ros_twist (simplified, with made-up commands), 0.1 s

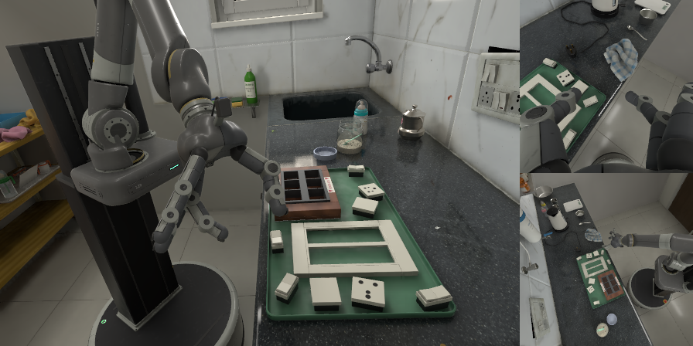R 613 -118 177, 68 -32 -66, -42 -91 2, 78, tips 0 -57 176, 30 125 157, 0 45 178, -30 125 157. Base. Camera 864 -397 444, -54 70 -46, 82 57 -9

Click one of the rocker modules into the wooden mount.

twist: {linear: {x: 0.013, y: 0.013, z: -0.043}, angular: {x: -0.06, y: 0.00, z: 0.14}}
gripper: {position: 0.070}
thumb: {thumb_x: 0.000, thumb_y: 0.000, thumb_z: 0.000}
index: {index_x: 0.000, index_y: 0.000, index_z: 0.000}
middle: {middle_x: 0.000, middle_y: -0.014, middle_z: 0.000}
ring: {ring_x: 0.000, ring_y: 0.000, ring_z: 0.000}
cmd_vel: {linear: {x: 0.000, y: 0.000}, angular: {z: 0.00}}
